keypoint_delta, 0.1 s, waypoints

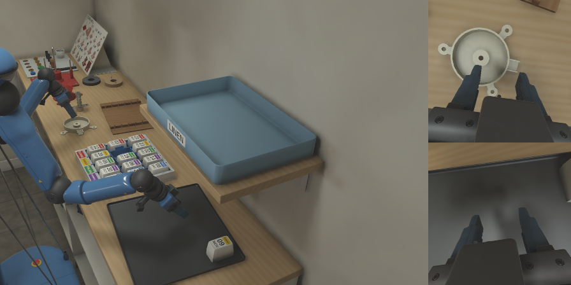R -61 1037 1168, 55 78 30, 48 0 -88, 57. L -635 1030 1823, 34 92 20, 51 0 -86, 55. Base. Camera 1141, 3 54 84, 100 -6 0

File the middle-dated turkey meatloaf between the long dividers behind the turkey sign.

R557502453506497501505496500 L501500500500500499501500499 B499500500
